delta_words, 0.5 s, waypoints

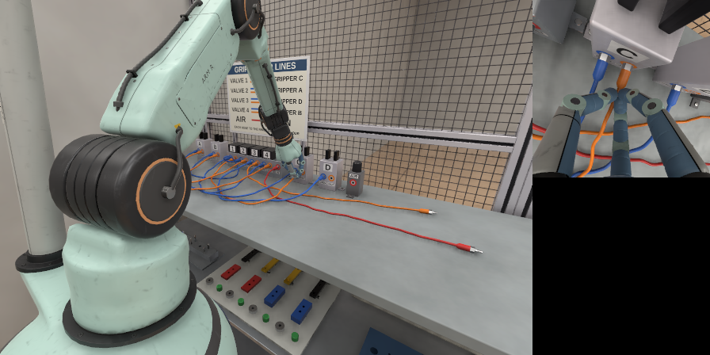R 109 309 882, 34 89 30, 71 -4 -70, 0, tips 0 -14 147, 6 1 149, -4 1 148. Base. Camera 366, -1 34 94, 100 2 0

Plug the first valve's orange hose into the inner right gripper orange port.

R left 4 down 1 near 5 tipaway 0 open 18t500510494i477490483m520489484 B500500500
